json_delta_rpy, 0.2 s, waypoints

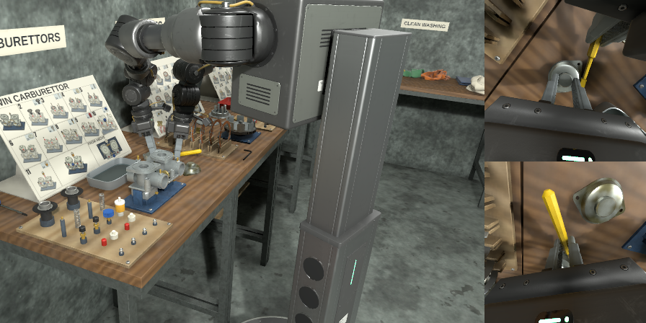R 515 34 887, 9 11 -99, -79 61 0, 13. L 593 81 886, -14 -18 -97, -79 61 0, 27. Base. Camera -513 842 1428, 61 -68 -40, -73 -68 6

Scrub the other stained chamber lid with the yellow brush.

{"right": {"position": {"x": -5.0, "y": -11.3, "z": 2.0}, "rotation": {"roll": 0.1, "pitch": 0.2, "yaw": -0.4}, "grip": 0.00}, "left": {"position": {"x": -0.8, "y": 1.1, "z": -1.0}, "rotation": {"roll": 0.0, "pitch": -0.1, "yaw": 0.2}, "grip": 0.00}, "base": {"forward": -0.1, "left": 0.0, "turn_left": 0.0}}
